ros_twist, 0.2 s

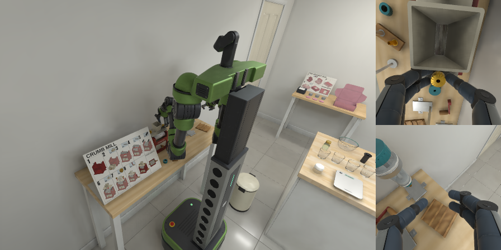R 371 -469 197, 49 -41 -77, -64 -77 -1, 36, tips 0 -27 145, 12 26 146, -12 26 146. L 455 -1 170, 0 0 -100, 100 0 0, 23, tips 0 21 145, 12 -17 146, -12 -20 146. Base. Camera -425 885 981, 50 -68 -53, -76 -64 11

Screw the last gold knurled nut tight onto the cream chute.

right_twist: {linear: {x: 0.000, y: 0.000, z: 0.000}, angular: {x: 0.00, y: 0.00, z: 0.00}}
right_gripper: {position: 0.036}
right_thumb: {thumb_x: 0.000, thumb_y: 0.000, thumb_z: 0.000}
right_index: {index_x: 0.000, index_y: 0.000, index_z: 0.000}
right_middle: {middle_x: 0.000, middle_y: 0.000, middle_z: 0.000}
left_twist: {linear: {x: 0.000, y: 0.002, z: 0.001}, angular: {x: -0.01, y: 0.01, z: 1.38}}
left_gripper: {position: 0.026}
left_thumb: {thumb_x: 0.000, thumb_y: 0.000, thumb_z: 0.000}
left_index: {index_x: 0.000, index_y: -0.005, index_z: 0.005}
left_middle: {middle_x: 0.000, middle_y: 0.000, middle_z: 0.000}
cmd_vel: {linear: {x: 0.000, y: 0.000}, angular: {z: 0.00}}
